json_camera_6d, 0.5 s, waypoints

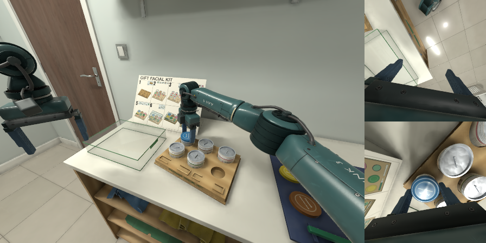R 26 63 582, 0 87 50, 41 46 -79, 69. L -346 58 358, 0 87 49, -87 24 -43, 110. Base. Camera 401, 0 -87 -49
{"right": {"position": [0.026, 0.063, 0.582], "rotation": [0.914, -0.202, 0.352, 0.406, 0.457, -0.791], "gripper": 0.069}, "left": {"position": [-0.346, 0.058, 0.358], "rotation": [0.489, 0.428, -0.760, -0.872, 0.238, -0.428], "gripper": 0.110}, "base": [0.000, 0.000, 0.000]}

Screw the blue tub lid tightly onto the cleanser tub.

{"right": {"position": [0.026, 0.074, 0.588], "rotation": [0.950, 0.158, -0.269, -0.312, 0.466, -0.828], "gripper": 0.058}, "left": {"position": [-0.345, 0.057, 0.359], "rotation": [0.489, 0.427, -0.761, -0.872, 0.237, -0.428], "gripper": 0.110}, "base": [0.000, 0.000, 0.000]}
